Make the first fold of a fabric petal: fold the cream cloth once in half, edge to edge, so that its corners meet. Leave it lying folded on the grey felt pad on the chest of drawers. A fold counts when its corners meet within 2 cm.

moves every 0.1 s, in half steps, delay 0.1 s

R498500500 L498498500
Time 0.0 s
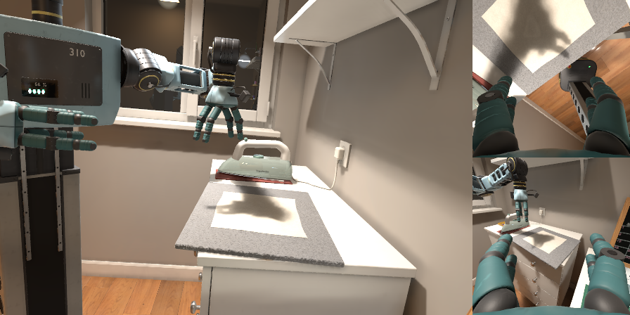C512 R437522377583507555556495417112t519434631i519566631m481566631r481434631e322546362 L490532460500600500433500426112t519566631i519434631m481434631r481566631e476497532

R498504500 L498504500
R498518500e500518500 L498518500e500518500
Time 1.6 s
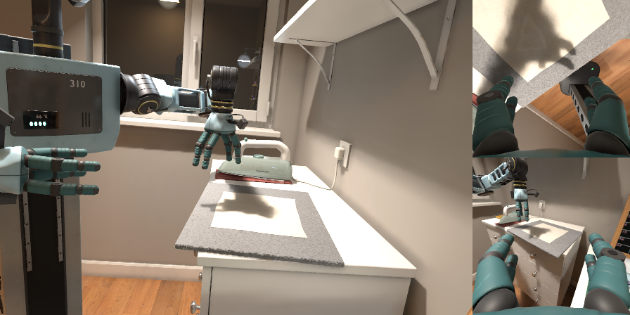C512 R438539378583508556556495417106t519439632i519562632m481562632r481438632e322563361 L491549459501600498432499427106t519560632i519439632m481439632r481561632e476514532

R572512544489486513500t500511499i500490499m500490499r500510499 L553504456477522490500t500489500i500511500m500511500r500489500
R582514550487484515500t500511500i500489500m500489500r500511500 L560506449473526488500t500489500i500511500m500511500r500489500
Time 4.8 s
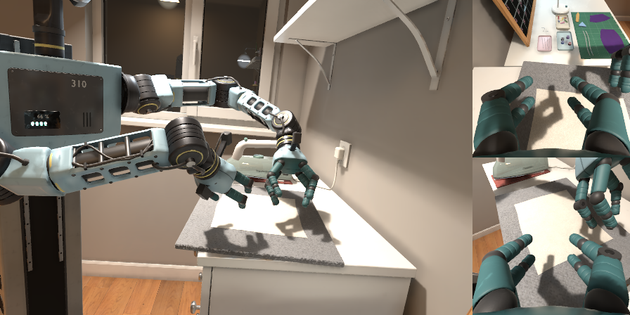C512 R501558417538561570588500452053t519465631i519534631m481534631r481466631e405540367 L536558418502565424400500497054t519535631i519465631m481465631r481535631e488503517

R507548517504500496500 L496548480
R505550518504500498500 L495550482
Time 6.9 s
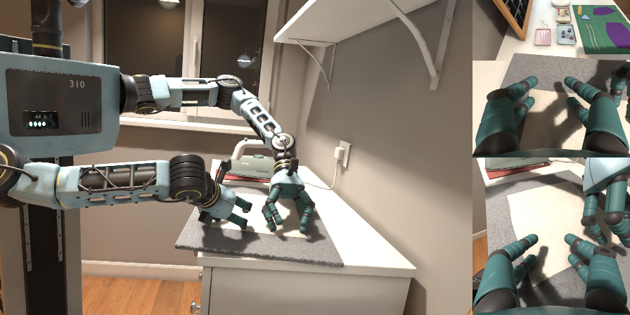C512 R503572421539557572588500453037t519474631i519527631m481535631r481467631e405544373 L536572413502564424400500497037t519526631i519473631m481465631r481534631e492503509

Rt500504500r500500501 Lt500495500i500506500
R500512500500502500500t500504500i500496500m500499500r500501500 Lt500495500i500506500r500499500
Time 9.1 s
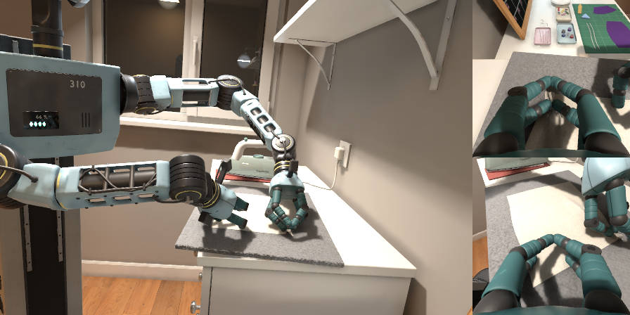C512 R503572421539557572588500452000t519498630i519509630m481525629r481473630e405545373 L536573414502565424400500497000t519504631i519495633m481494624r481508624e492503508

Rt500522487i500466478m500485493r500520491 Lm500511495r500487494
R500506498t500523487m500491497r500513495
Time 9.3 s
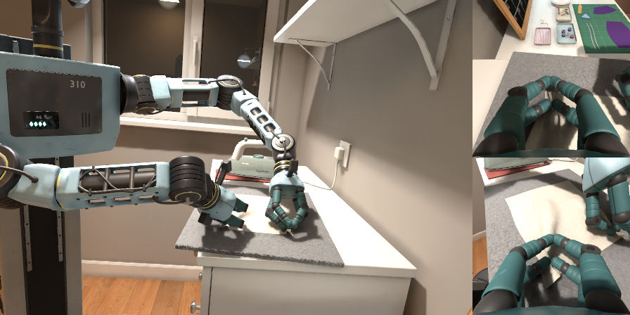C512 R503573421539557572588500452000t519499629i519508630m481507624r481492624e405545373 L536573414502565424400500497000t519503631i519494633m481494624r481508625e492503509

Ri500465478 Lr500486493
Ri500464477m500490496r500514494
Ri500463476m500489495
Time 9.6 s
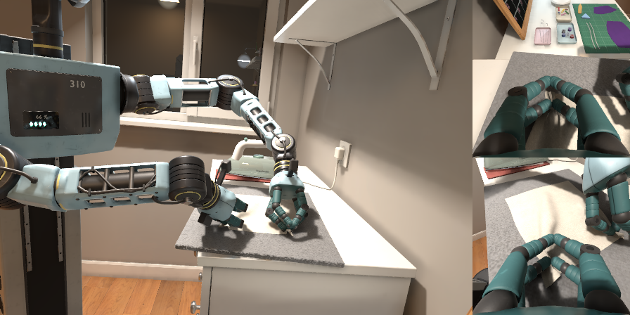C512 R503572421539557572588500452000t519500630i519509631m481507624r481492625e405545373 L536573414502565424400500497000t519503631i519494633m481494624r481508625e492503509

Rm500488495r500515493
Ri500463475m500488494
hold
Ri500463475r500515492
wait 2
Rt500523485
R502506500 L498504500
R502496500 L498494500
R500484500 L498482500
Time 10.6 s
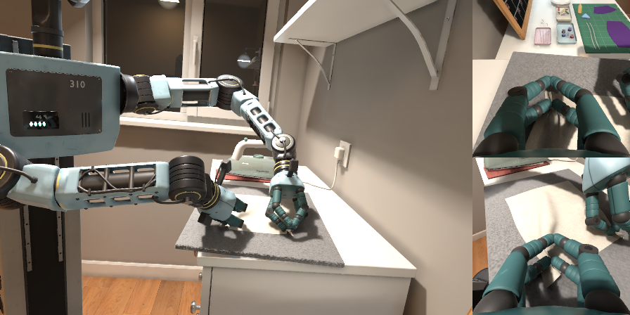C512 R503572421539557572588500452000t519499631i519508632m481507625r481492625e405545373 L536573414502565424400500497000t519503631i519494633m481494624r481508625e492503508

R500470498 L498470498
R496460498 L496460498m500512494
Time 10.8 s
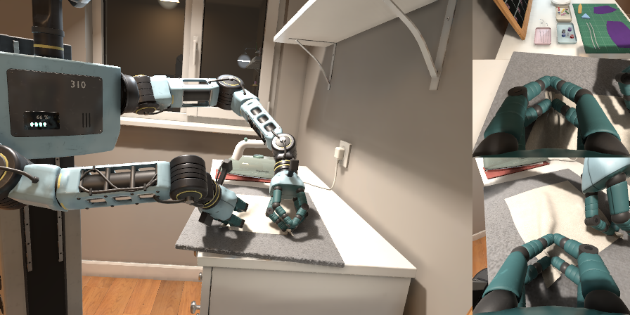C512 R503572421539557572588500452000t519499631i519508632m481507625r481493625e405545373 L536572414502565424400500497000t519503631i519494633m481493625r481508625e492502509

R492458497m500487493 L492456497
R494462496498498500500 L494460496
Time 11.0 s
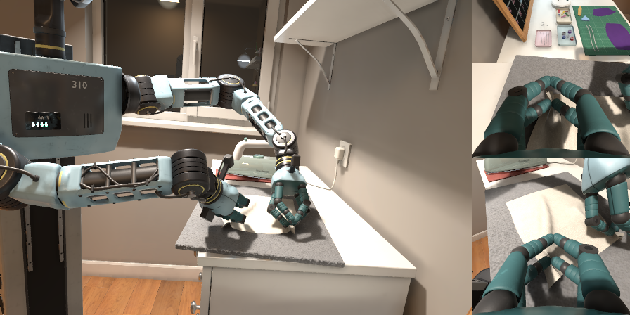C512 R504569420540557572588500452000t519499631i519508632m481507625r481493625e405544372 L536569413502565424400500497000t519503631i519494633m481493625r481508626e491501510

R498474496 L498474496
L498486498
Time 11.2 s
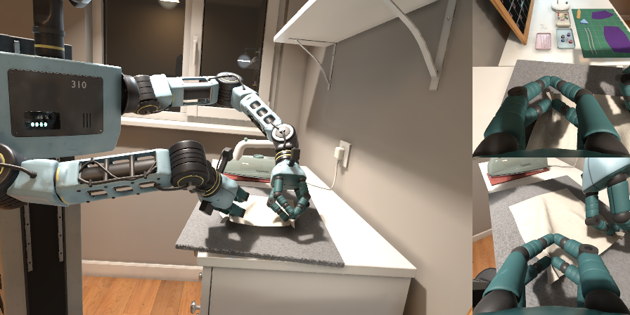C512 R503565420539558572588500452000t519499631i519508632m481507625r481493625e405543371 L536565413502565424400500497000t519503631i519494633m481494625r481508626e491500511

hold
R496498500
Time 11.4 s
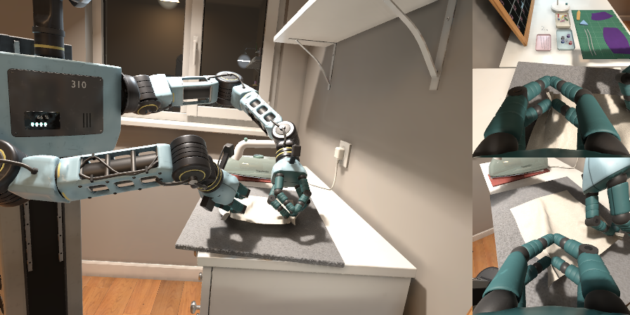C512 R503564420539558572588500452000t519499631i519508632m481507625r481493625e406542371 L536564413502565424400500497000t519503631i519494633m481494625r481508626e491499511

L496498500
R494496498 L496494498
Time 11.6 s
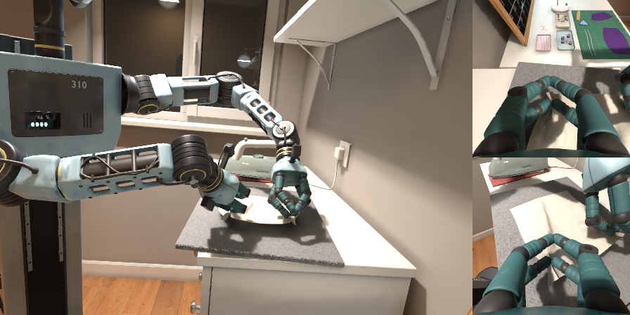C512 R503564420539558572588500452000t519499631i519508632m481507625r481493625e406542371 L536564413502565424400500498000t519503631i519494633m481494625r481508626e491499511

R493478491 L495476490
R492456481 L492454481
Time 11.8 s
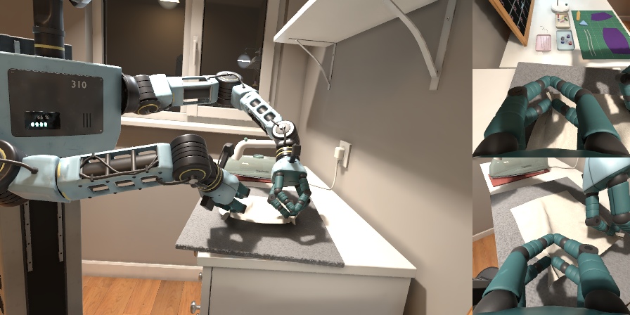C512 R503563420539558572588500452000t519499631i519508632m481507625r481493625e406542371 L536564413502565424400500498000t519503631i519494633m481494625r481508626e491499511

R490432471498500500500 L488432471
R487420465496500502500 L485416465
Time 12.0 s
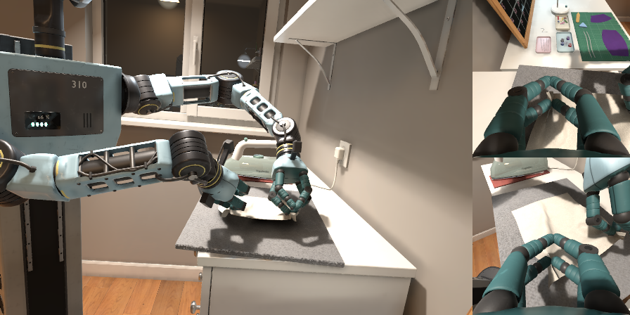C512 R503560418539558571588500452000t519499631i519508632m481507625r481493625e406541370 L536560411502565424400500498000t519503631i519494633m481494625r481508626e490497510

R487406461 L485404461
R487400459498500502500e510446471 L487396459498500500500
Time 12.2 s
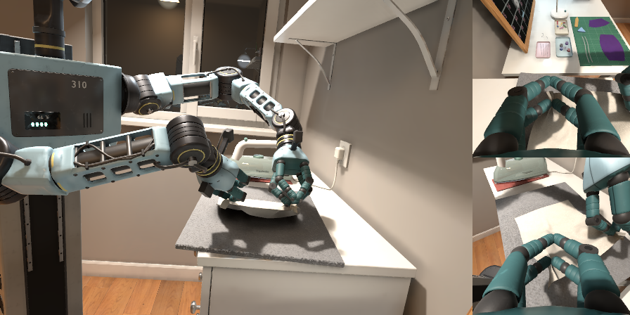C512 R502554415539559571588500452000t519499631i519508632m481507625r481493625e406539368 L535553408502565424400500497000t519503631i519494633m481494625r481508626e490494509

R486396457 L486392457
R486396457502500498500 L486392457
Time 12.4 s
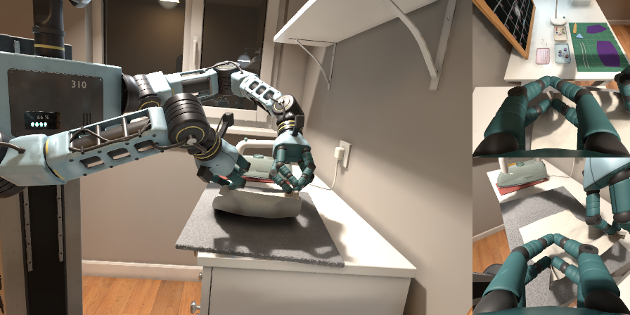C512 R501545412538560570588500452000t519499631i519508632m481507625r481493625e407535365 L534545405502565424400500497000t519503631i519494633m481494625r481508626e490490508

R487398459504500498500 L486394457
R487402461506500498500 L487398459
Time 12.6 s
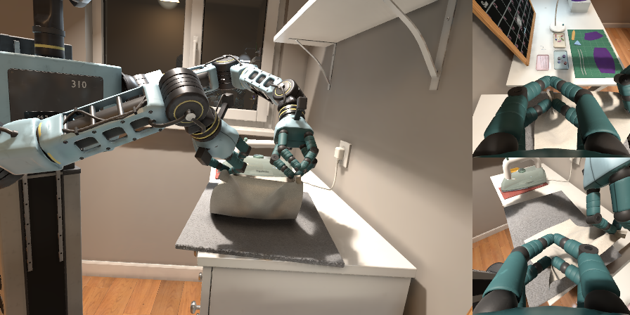C512 R500538409538560570588500452000t519499631i519508632m481507625r481493625e407530362 L533537402502564423400500497000t519503631i519494633m481494625r481508626e489486505

R487412463506500498500 L487408465498500498500
R489422469 L489420469
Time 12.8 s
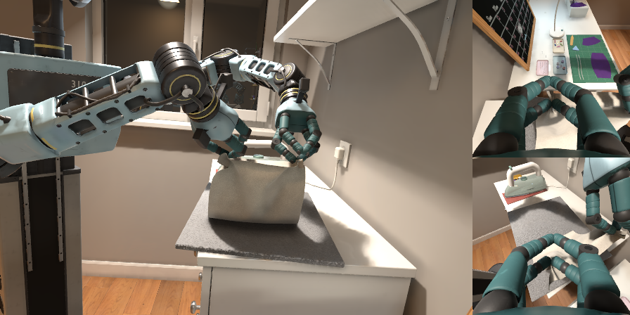C512 R499527404539559571588500452000t519499631i519508632m481507625r481493625e408526361 L532526397502564423400500497000t519503631i519494633m481494625r481508626e488482503

R490436475504500498500 L490436475
R492450481 L492448481
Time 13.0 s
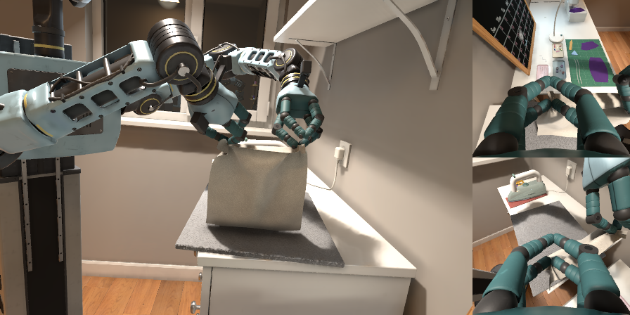C512 R499520401539557572588500452000t519499631i519508632m481507625r481493625e408522360 L531519394502564423400500497000t519503631i519494633m481494625r481508626e488478500

R495470488502500498500 L493468489
hold
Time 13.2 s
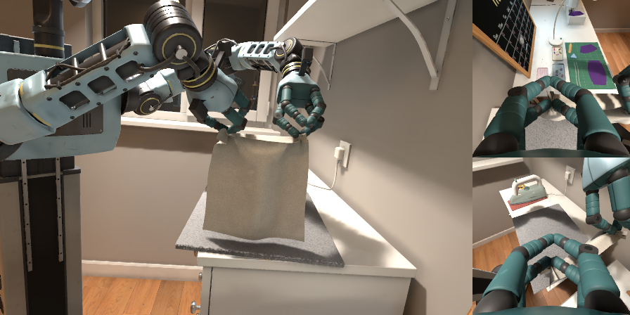C512 R498515399539556573588500452000t519499631i519508632m481507625r481493625e408519359 L531514392502564423400500497000t519503631i519494633m481494625r481508626e487476499

R496496500
hold
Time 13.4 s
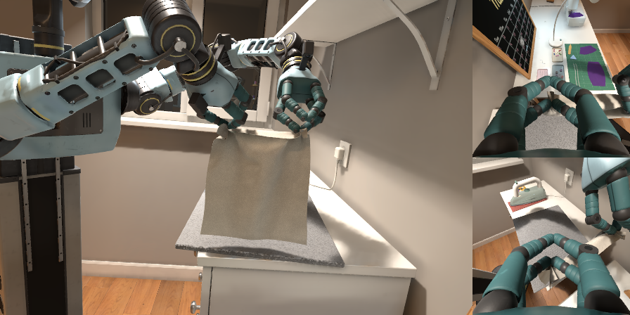C512 R498513398540556573588500452000t519499631i519508632m481507625r481493625e408518359 L531512391502564423400500497000t519503631i519494633m481494625r481508626e487476498

hold
hold
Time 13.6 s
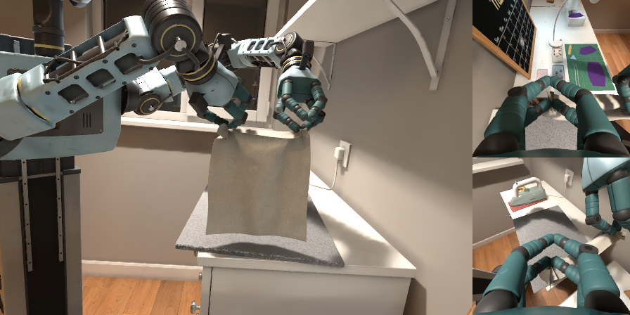C512 R498513399540556573588500452000t519499631i519508632m481507625r481493625e408518359 L531512391502564423400500497000t519503631i519494633m481494625r481508626e487476498

hold
hold
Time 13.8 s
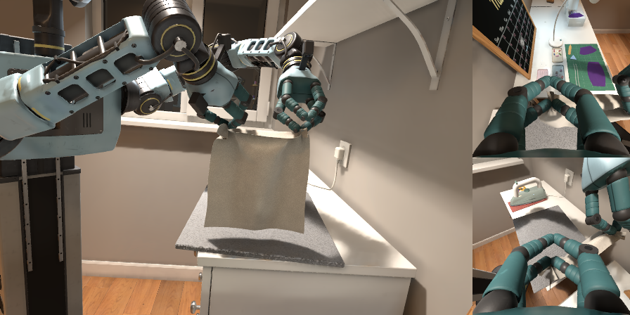C512 R498513398540556573588500452000t519499631i519508632m481507625r481493625e408518359 L531512391502564423400501497000t519503631i519494633m481494625r481508626e487476498

R494500500
hold
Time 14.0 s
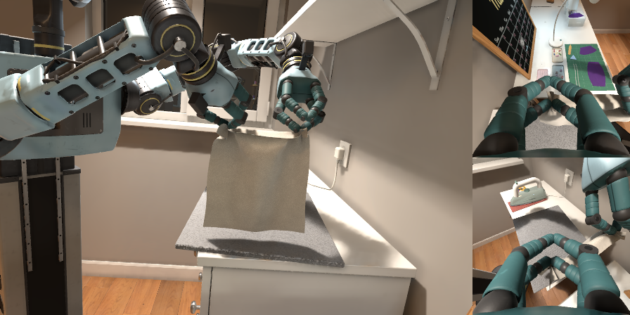C512 R498513398540556573588500452000t519499631i519508632m481507625r481493625e408518359 L531512391502564423400501497000t519503631i519494633m481494625r481508626e487476498

hold
hold
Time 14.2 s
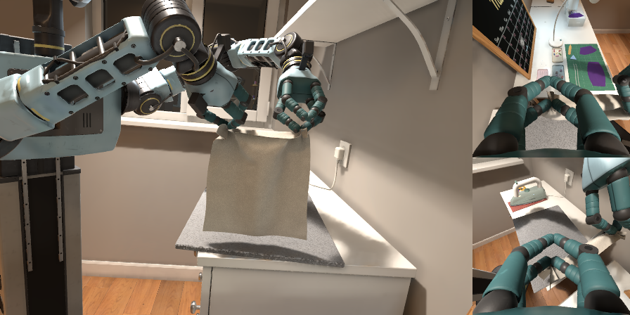C512 R498513398540556573588500452000t519499631i519508632m481507625r481493625e408519359 L531512391502564423400501497000t519503631i519494633m481494625r481508626e487476498

R497510508498500502500 L499510508
R497522516494500502500 L499522516
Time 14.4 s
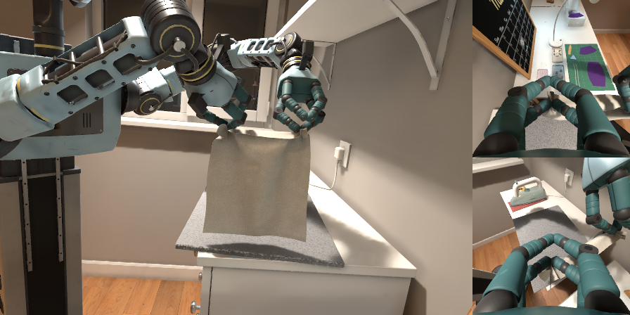C512 R498513398540556573588500452000t519499631i519508632m481507625r481493625e408519359 L531512391502564423400501497000t519503631i519494633m481494625r481508626e487476498

R501530532492500503500 L501530532
R502532546494500502500 L500530546502500500500
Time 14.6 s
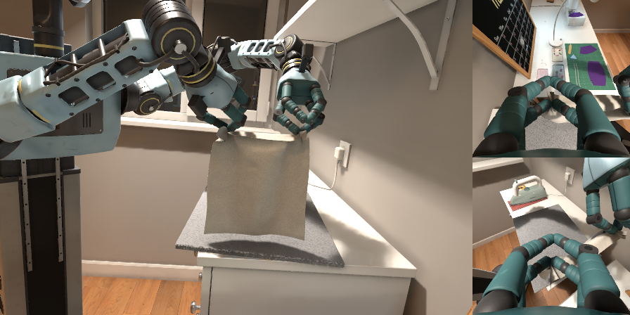C512 R498515400539557572588500452000t519499631i519508632m481507625r481493625e408519360 L531514393502564423400501497000t519503631i519494633m481494625r481508626e487477499

R503528562496500502500 L501528562
R502526574496500502500 L502526572504500500500
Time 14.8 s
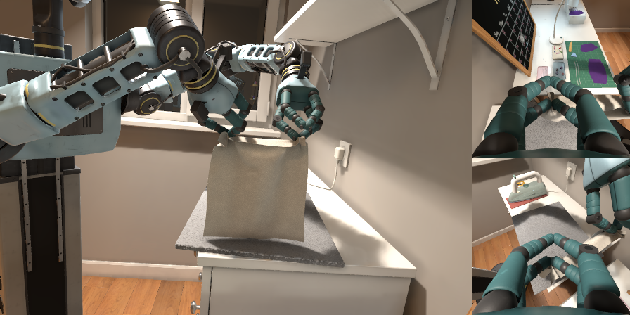C512 R499518403539559571588500452000t519499631i519508632m481507625r481493625e409521361 L531517396502564423400501497000t519503631i519494633m481494625r481508626e487479503

R502528578 L504528576
R502532578 L504532576
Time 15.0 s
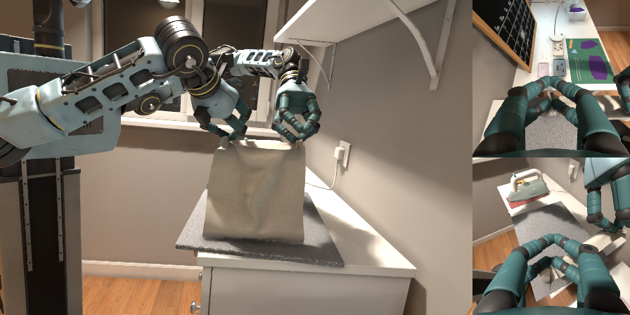C512 R499521409538560570588500452000t519499631i519508632m481507625r481493625e410522363 L532519402503564423400501497000t519503631i519494633m481494625r481508626e486481508

R502540572 L502542572504500502500
R501548566 L501550568
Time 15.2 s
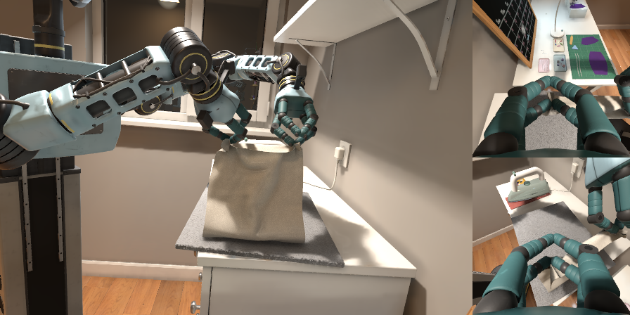C512 R500524417538561570588500452000t519499631i519508632m481507625r481493625e411524366 L532522409503564424400501497000t519503631i519494633m481494625r481508626e485485513

R501554562e502526522 L503556564
R503558560502500498500 L503558560
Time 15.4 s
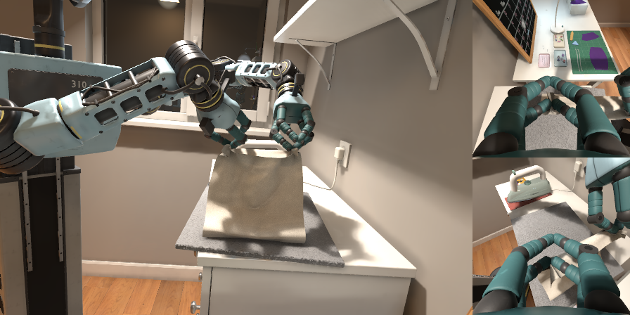C512 R500528423538561570588500452000t519499631i519508632m481507625r481493625e411526368 L533526416503565424400500497000t519503631i519494633m481494625r481508626e484489518

R503560558 L503562558
R501562556 L501562556
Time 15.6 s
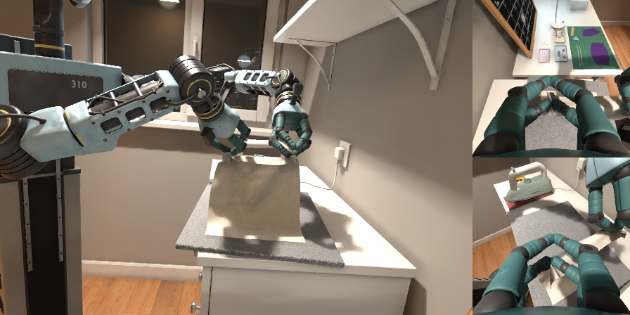C512 R501533428538561570588500452000t519499631i519508632m481507625r481493625e411529370 L534532421502565424400500497000t519503631i519494633m481494625r481508626e483495522

R500562554e498524524 L498564554504502500500
R500560552502500500500e502514520 L500562552
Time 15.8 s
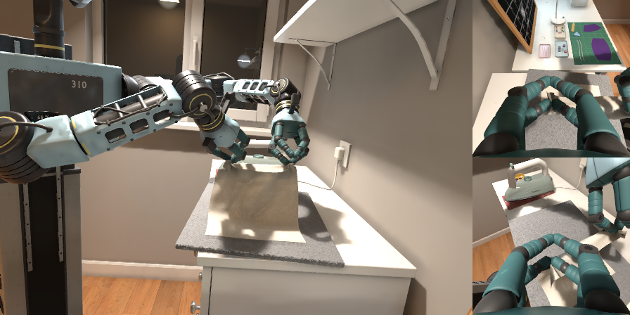C512 R501539433538560570588500452000t519499631i519508632m481507625r481493625e411532372 L534537426502565424400500497000t519503631i519494633m481494625r481508626e482503525

R500556544e501510516 L500556548
R499550538 L499550542
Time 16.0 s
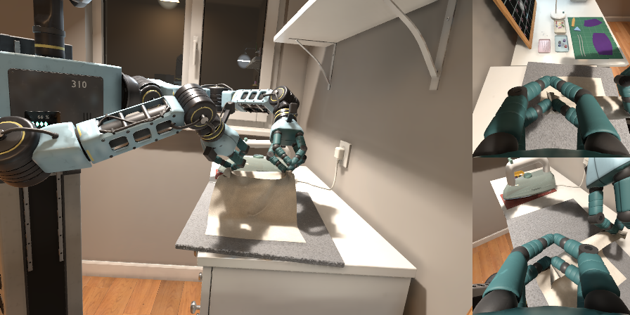C512 R501544438538560570588500452000t519499631i519508632m481507625r481493625e411533374 L534543431502566425400500498000t519503631i519494633m481494625r481508626e480512527

R499540532 L499542536
R498532528 L498532528
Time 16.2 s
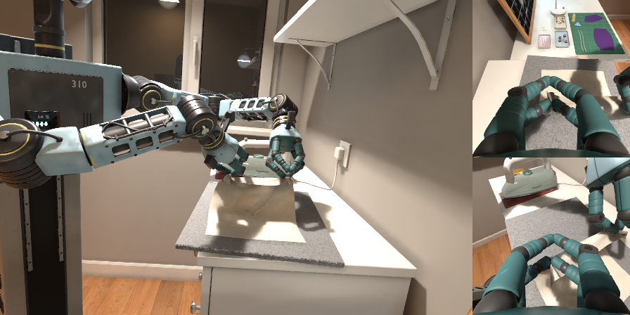C512 R502549442538560571588500452000t519499631i519508632m481507625r481493625e411535375 L535548434502566425400500498000t519503631i519494633m481494625r481508626e478520528

L497518518
R496508506 L497508508
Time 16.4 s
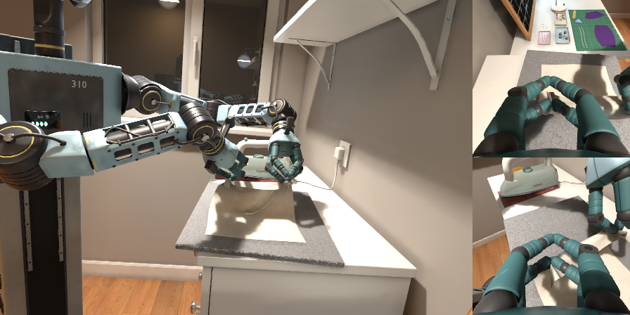C512 R502552445538560571588500452000t519499631i519508632m481507625r481493625e411536377 L535551437502566425400501498000t519503631i519494633m481494625r481508626e477524529

hold
hold
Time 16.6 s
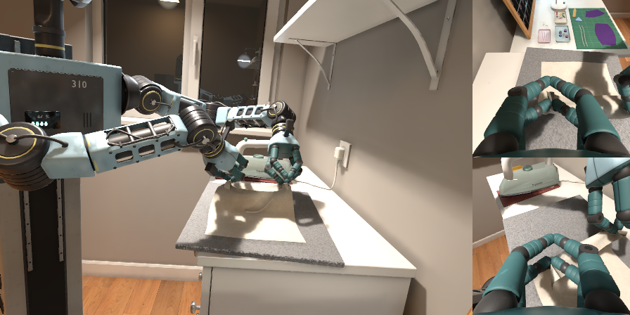C512 R502553446538560571588500452000t519499631i519508632m481507625r481493625e411536378 L535552438502566425400500498000t519503631i519494633m481494625r481508626e476526529

hold
hold
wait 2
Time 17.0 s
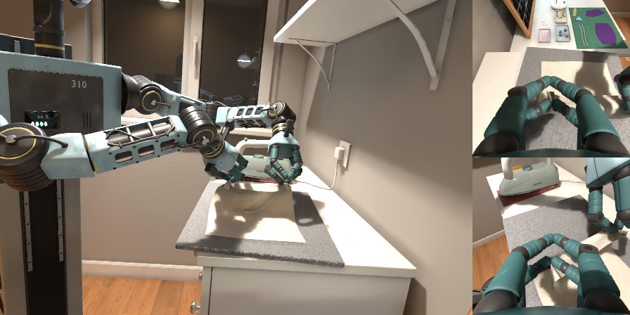C512 R502554446538560571588500452000t519499631i519508632m481507625r481493625e411536378 L535552438502567425400500498000t519503631i519494633m481494625r481508626e476525529

R498498500
hold
hold
R496498500
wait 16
R497496484 L497498486e510476497
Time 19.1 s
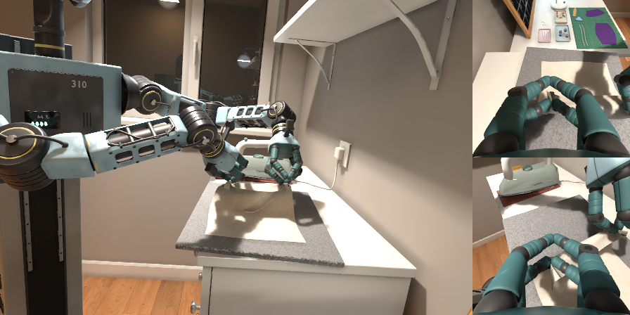C512 R502553446538560571588500452000t519499631i519508632m481507625r481493625e411536378 L535552438502567425400500498000t519503631i519494633m481494625r481508626e476525529

R497494466 L496496470e518456495
R496492448 L492496454e525426490
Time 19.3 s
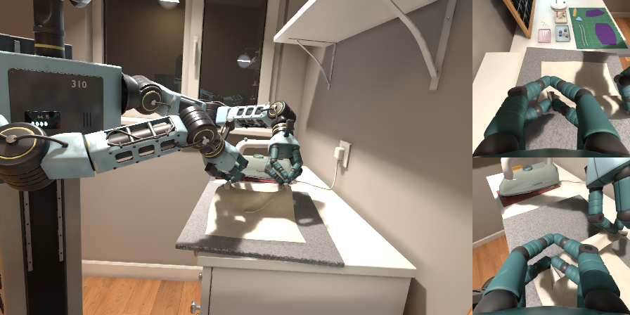C512 R502553445538560571588500452000t519499631i519508632m481507625r481493625e411536377 L535552438502566425400500498000t519503631i519494633m481494625r481508626e477524529

R495494438 L494498448498500500500e530386479
R495498432 L496502444e533364463
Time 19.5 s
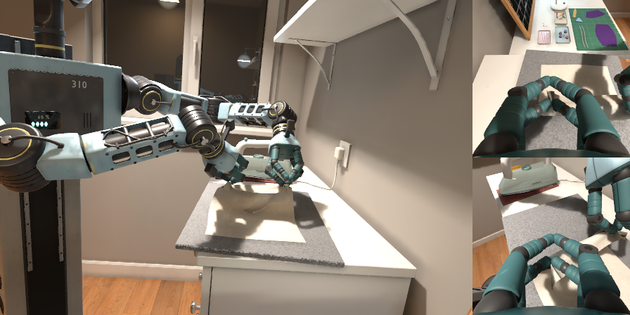C512 R502553441538560571588500452000t519499631i519508632m481507625r481493625e410536375 L535552434502567425400500498000t519503631i519494633m481494625r481508626e479519528

R494504428498500500500 L499508440
R494512426 L497516434498498500500
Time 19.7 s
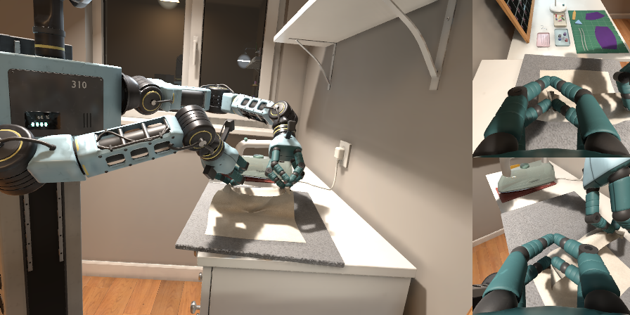C512 R502553435538559571588500452000t519499631i519508632m481507625r481493625e409537372 L534552429501566425400500498000t519503631i519494633m481493625r481508626e482507526

R492522428 L494526430
R490532431 L493534432i500539472
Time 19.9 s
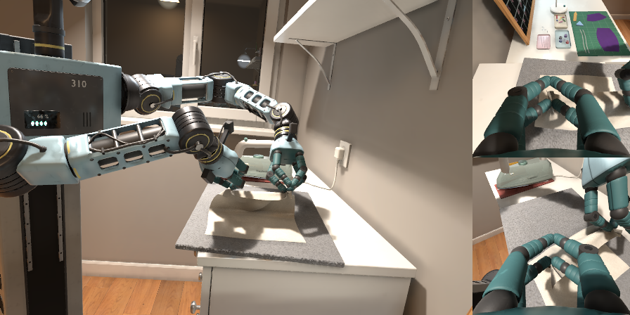C512 R502554428538560570588500452000t519499631i519508632m481507625r481493625e408537370 L535554423502566425400500498000t519503631i519494633m481493625r481508626e485498520

R491540437 L491542437498500498500
R492546445 L490544445
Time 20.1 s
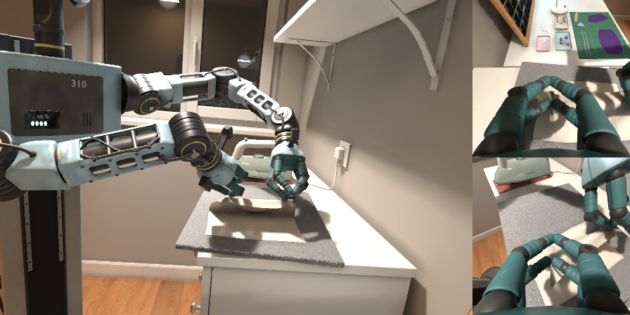C512 R501556422538560570588500452000t519499631i519508632m481507625r481493625e406538367 L535557417502566425400500498000t519503631i519494633m481493625r481508626e488495515

R494546454 L488546455
R497546464 L485544469
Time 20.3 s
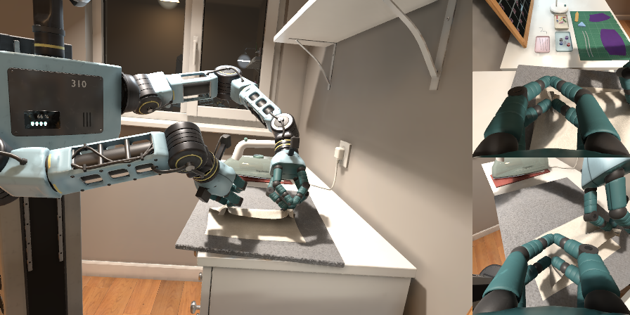C512 R501560417538560570588500452000t519499631i519508632m481507625r481493625e404540366 L534561412502566425400500498000t519503631i519494633m481493625r481508626e490495510

R500542474500500500500 L486540479498500500500
R503536482502500498500 L485532489
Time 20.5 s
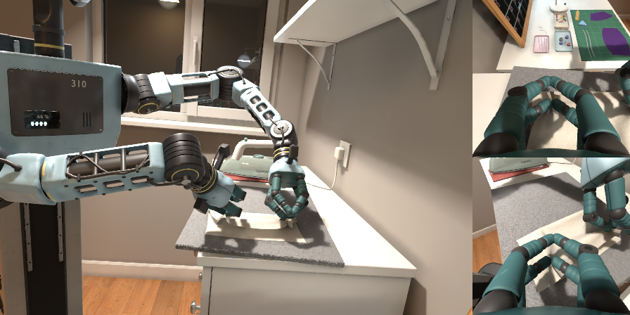C512 R501565413538560570588500452000t519499631i519508632m481507625r481493625e404541365 L533565408502566425400500498000t519503631i519494633m481493625r481508626e492496507

R503528490 L488526495
R502522494 L490520499
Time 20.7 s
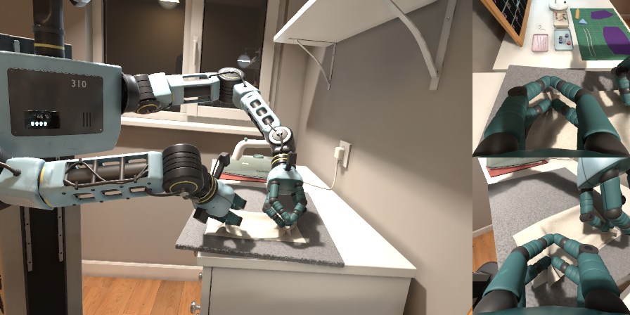C512 R501568411538559571588500452000t519499631i519508632m481507625r481493625e403542366 L532568407502565424400500498000t519503631i519494633m481493625r481508626e493497505

R500516498 L494516500
hold
